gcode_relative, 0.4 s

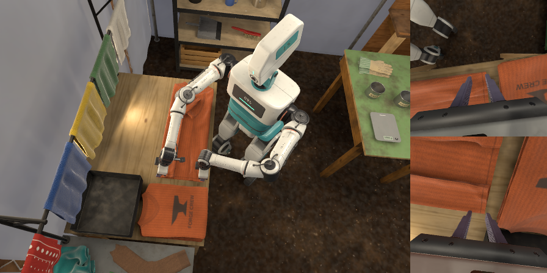R 652 -127 852, 17 -19 -97, 75 66 0, 41. L 492 57 849, 0 0 -100, 75 66 0, 40. Base. Camera 889 367 2304, -35 -29 -89, -72 70 6

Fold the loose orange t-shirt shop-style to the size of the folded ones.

T1 G91 G1 X0.5 Y0.3 Z-2.9 A0.0 B0.0 C0.0 S38.1
T2 G91 G1 X1.8 Y-1.4 Z-3.3
